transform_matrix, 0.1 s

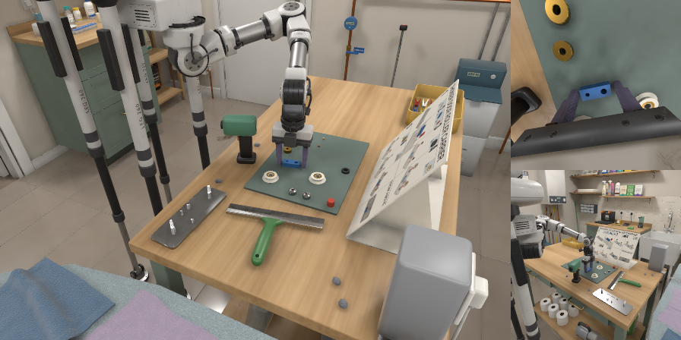R 617 -41 22, 0 0 -100, 98 20 0, 65. Base. Camera 964 -861 628, -41 70 -58, 88 48 -3
matrix: -0.204 0.979 0.003 0.617 0.979 0.204 -0.004 -0.041 -0.005 0.002 -1.000 0.022; gripper: 0.065
base: 0.000 0.000 0.000

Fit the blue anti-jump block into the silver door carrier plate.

matrix: -0.205 0.979 0.004 0.617 0.979 0.205 -0.004 -0.041 -0.005 0.003 -1.000 0.022; gripper: 0.025
